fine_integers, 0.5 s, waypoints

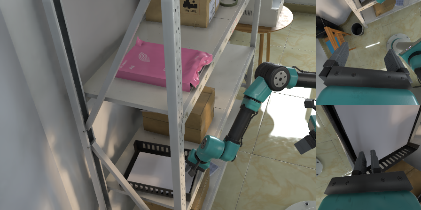R 787 79 824, 48 -14 -87, 83 -25 50, 15. L 423 364 1255, 45 -27 -85, -77 -60 -22, 94. Camera 853 1199 2133, 4 -77 -64, -100 1 -7
78685,7950,82360,21586,16079,4370,1475,42296,36411,125527,26529,-13924,8509,9400

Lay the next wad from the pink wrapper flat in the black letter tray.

74862,9150,88681,21589,16074,4354,1475,42285,36402,125532,26532,-13918,8508,9400
